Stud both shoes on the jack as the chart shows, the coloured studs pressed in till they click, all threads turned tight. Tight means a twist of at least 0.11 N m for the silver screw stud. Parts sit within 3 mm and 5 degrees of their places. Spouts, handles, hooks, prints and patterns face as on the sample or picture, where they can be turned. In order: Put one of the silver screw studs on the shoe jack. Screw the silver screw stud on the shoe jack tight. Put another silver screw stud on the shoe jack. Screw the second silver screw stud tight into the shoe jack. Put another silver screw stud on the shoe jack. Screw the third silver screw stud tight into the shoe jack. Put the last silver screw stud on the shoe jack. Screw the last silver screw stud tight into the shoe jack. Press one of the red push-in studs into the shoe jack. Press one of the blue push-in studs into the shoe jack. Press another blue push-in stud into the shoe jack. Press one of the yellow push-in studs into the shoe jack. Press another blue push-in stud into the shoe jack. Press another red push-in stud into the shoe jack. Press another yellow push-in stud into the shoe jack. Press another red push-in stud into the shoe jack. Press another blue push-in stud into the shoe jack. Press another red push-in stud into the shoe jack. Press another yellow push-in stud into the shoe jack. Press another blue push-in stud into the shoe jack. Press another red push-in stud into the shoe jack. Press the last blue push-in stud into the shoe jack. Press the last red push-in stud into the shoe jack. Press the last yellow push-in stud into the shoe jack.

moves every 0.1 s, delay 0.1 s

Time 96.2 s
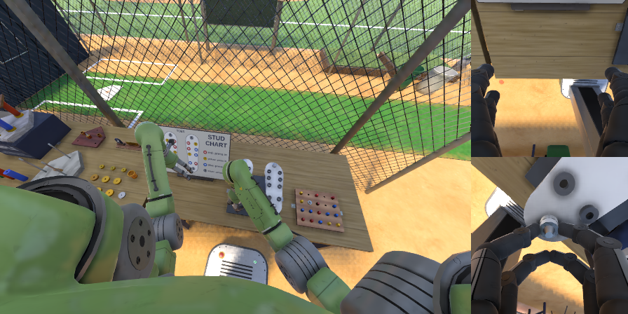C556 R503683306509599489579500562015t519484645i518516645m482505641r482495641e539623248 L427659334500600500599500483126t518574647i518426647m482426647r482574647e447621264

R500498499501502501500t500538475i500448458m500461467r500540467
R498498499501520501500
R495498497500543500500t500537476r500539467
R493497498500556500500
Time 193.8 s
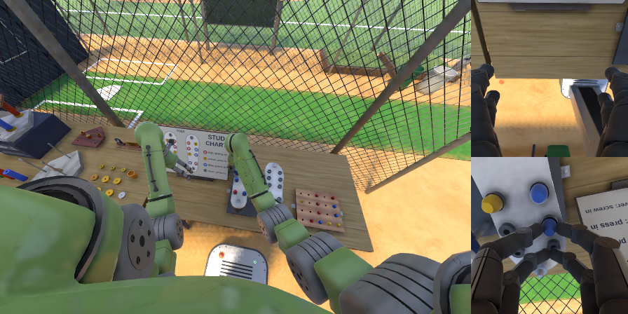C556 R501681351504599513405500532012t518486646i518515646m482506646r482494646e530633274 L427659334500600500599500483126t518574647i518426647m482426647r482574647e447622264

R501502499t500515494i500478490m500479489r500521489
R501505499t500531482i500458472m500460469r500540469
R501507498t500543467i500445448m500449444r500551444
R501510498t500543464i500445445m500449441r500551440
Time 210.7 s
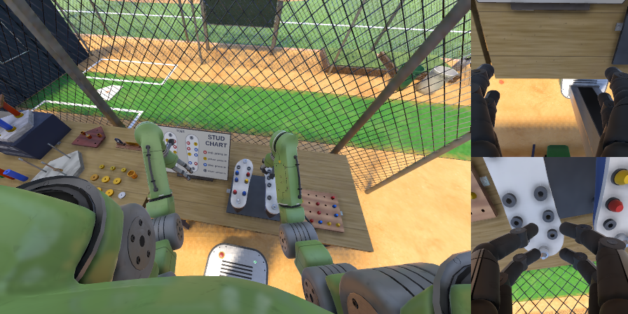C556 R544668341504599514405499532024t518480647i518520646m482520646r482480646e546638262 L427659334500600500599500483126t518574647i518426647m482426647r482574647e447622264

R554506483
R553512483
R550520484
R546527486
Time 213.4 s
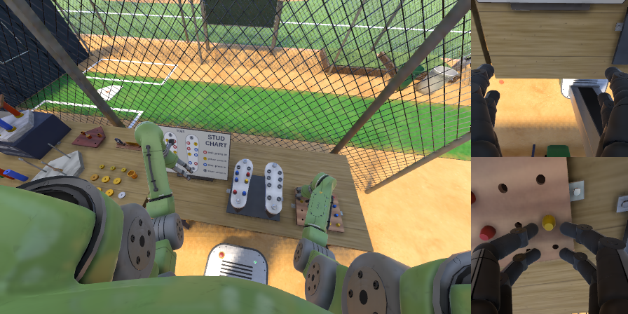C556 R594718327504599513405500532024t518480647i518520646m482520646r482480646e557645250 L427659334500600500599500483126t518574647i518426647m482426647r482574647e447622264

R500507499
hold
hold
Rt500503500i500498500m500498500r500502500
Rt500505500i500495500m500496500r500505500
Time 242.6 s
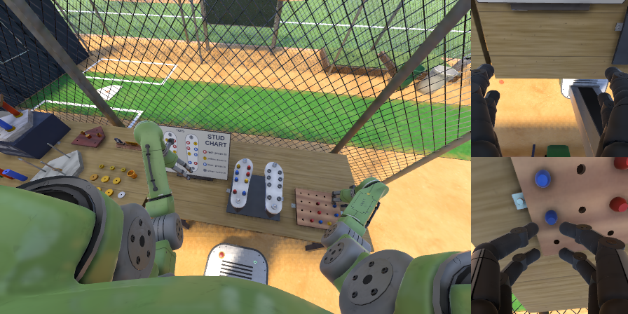C556 R639713319504599514405500533023t519480647i518520647m482520646r482480647e579637260 L427658334500600500599500483126t518574647i518426647m482426647r482574647e447621264

R498499499
hold
R498499500
hold
hold
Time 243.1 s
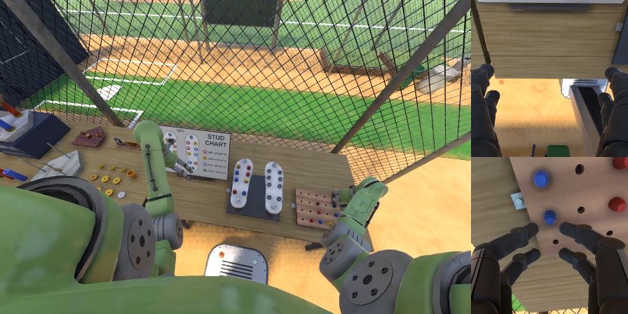C556 R638713319504599514405500533023t519480647i518520647m482520646r482480647e579637260 L427658334500600500599500483126t518574647i518426647m482426647r482574647e447621264

hold
R499507499
R498514499
R498515499
R499511500
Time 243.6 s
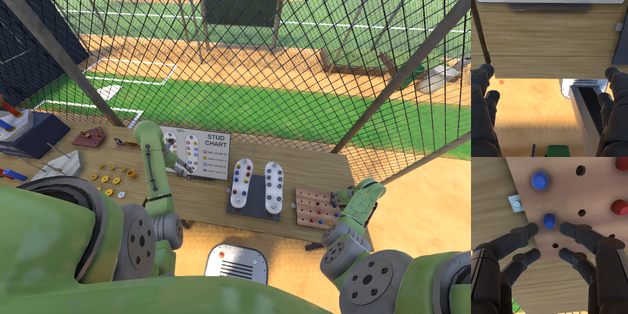C556 R638716319504599513406500533023t519480647i518520647m482520646r482480647e580637260 L427658334500600500599500483126t518574647i518426647m482426647r482574647e447621264

R500506499
R499502499
hold
Rt500503500i500497500m500498500r500503500
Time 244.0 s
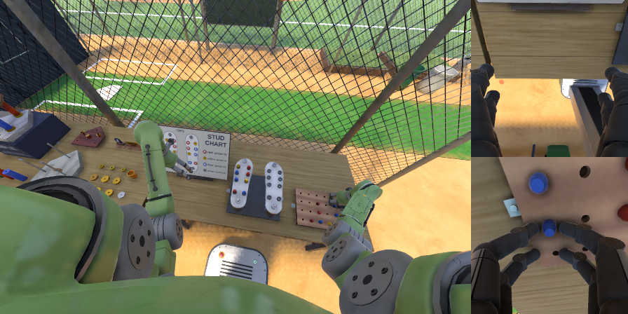C556 R638720319504599513405500533023t519480647i518520647m482520646r482480647e580636261 L427658334500600500599500483126t518574647i518426647m482426647r482574647e447621264

Rt500505500i500495500m500495500r500505500
Rt500505500i500495500
Rt500505500i500495500m500495500r500505500
Rt500503500i500498500m500495500r500505500
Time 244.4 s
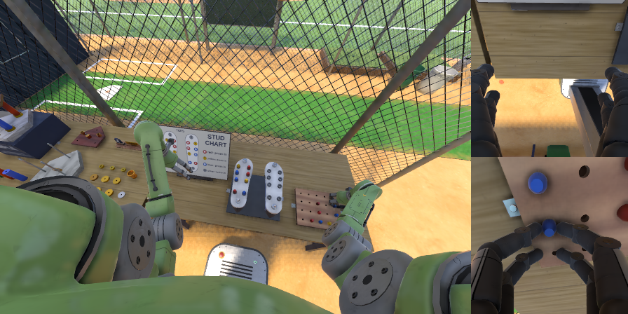C556 R638720319504599514405500533015t519485647i518516647m482515646r482485647e580636261 L427658334500600500599500483126t518574647i518426647m482426647r482574647e447621264

Rt499500500i500500499m500495500r500505500
Ri500500499m500495500r500505500
Rt500500499m500495500r500505500
Rm500495500r500505500
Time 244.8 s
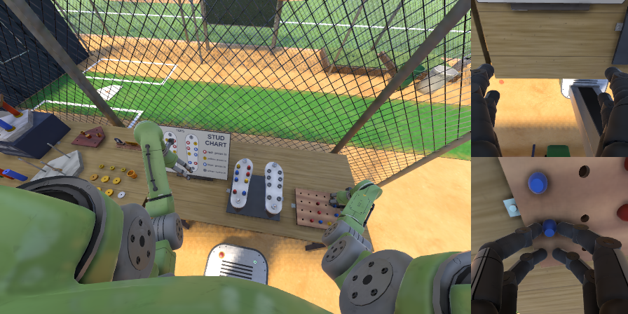C556 R638720319504599513405500533016t518484647i518517646m482509647r482490647e580636261 L427658334500600500599500483126t518574647i518426647m482426647r482574647e447621264

Rm500495500r500505500
Rt500503499i500497499m500497498r500503498
Rt500505499i500494498m500496497r500505497
hold
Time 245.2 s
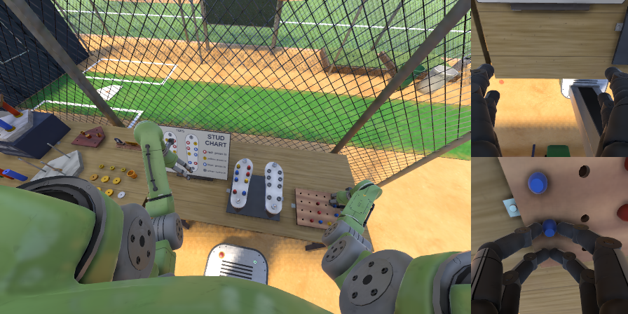C556 R638720319504599514405500533014t519486646i518516646m482507646r482493646e580636261 L427658334500600500599500483126t518574647i518426647m482426647r482574647e447621264

Ri500494498m500496498
hold
hold
R500490499
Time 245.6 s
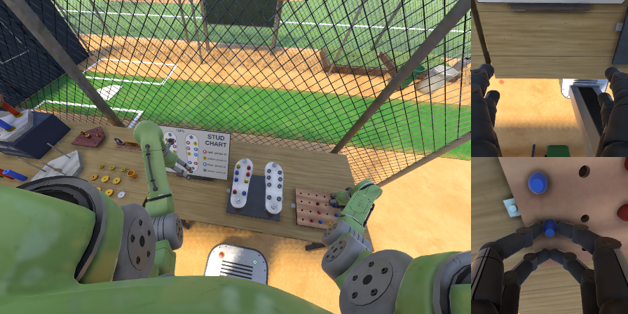C556 R638720319504599514405500533013t519486647i518516646m482507646r482494646e580636261 L427658334500600500599500483126t518574647i518426647m482426647r482574647e447621264

R499480499
R496469499
R490461499
R477458499499500500500
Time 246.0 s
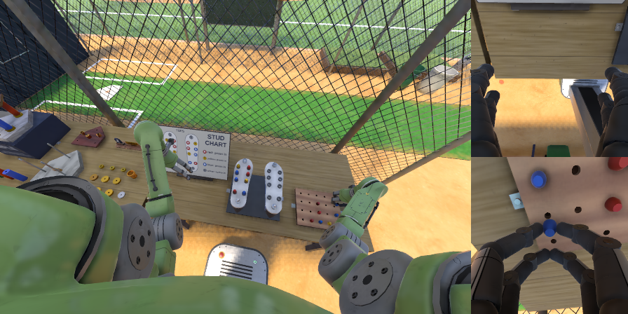C556 R636708319505599514405500533013t519486647i518516646m482507646r482494646e577638258 L427658334500600500599500483126t518574647i518426647m482426647r482574647e446621264

R465461499
R456466499
R451470500
R450472499
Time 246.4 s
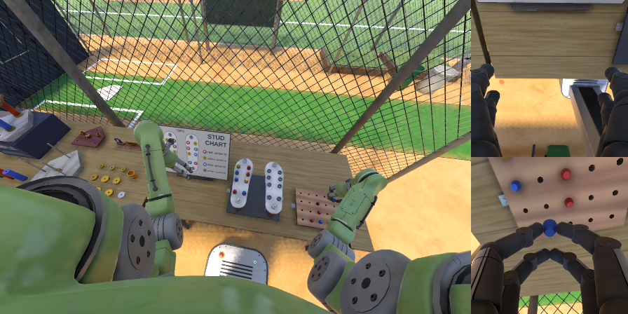C556 R622694319505599513406501533013t519486647i518516646m482507646r482494646e569640254 L427658334500600500599500483126t518574647i518426647m482426647r482574647e447621264

R450473499
R450473499
R450473499
R450474499
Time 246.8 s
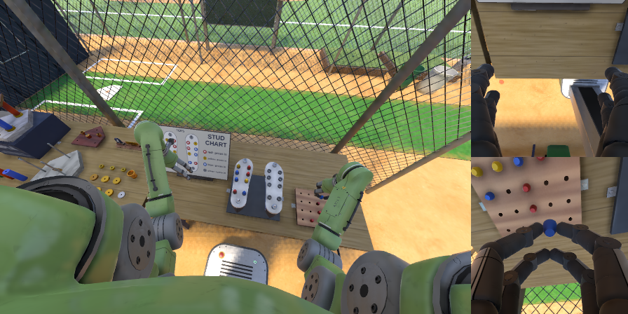C556 R598681319505599513406501533013t519486647i518516646m482507646r482494646e557642247 L427658334500600500599500483126t518574647i518426647m482426647r482574647e447621264

R449475499
R448477499
R447480499
R446484499
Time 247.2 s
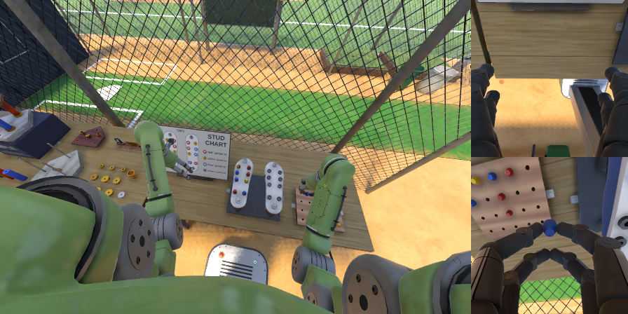C556 R576671319505599513406501533013t519486647i518516646m482507646r482494646e552641244 L427658334500600500599500483126t518574647i518426647m482426647r482574647e447621264

R445488499
R444493499e492495494
R445497499e493494495
R449505498e494498497
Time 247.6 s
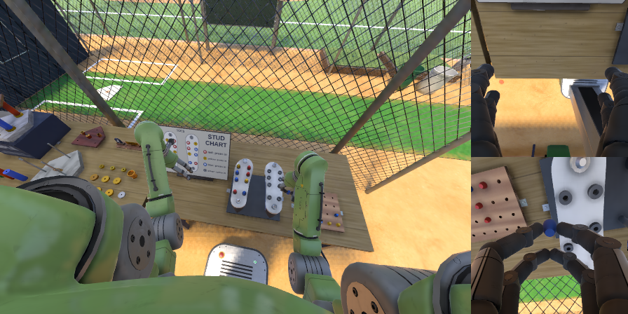C556 R556668319505599513406501533013t519486647i518516646m482507646r482494646e549640242 L427659334500600500599500483126t518574647i518426647m482426647r482574647e447622264

R456511499e496503498
R471517499
R487519499
R497513499
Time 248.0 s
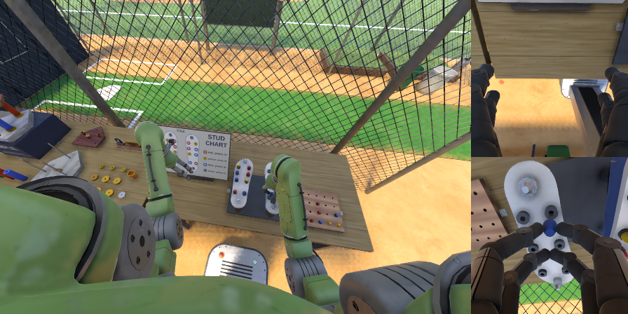C556 R541674318505599513406501533013t519486647i518516646m482507646r482494646e548641240 L427659334500600500599500483126t518574647i518426647m482426647r482574647e447622264

hold
R501500499i501494498
Ri501494498
Ri501494498
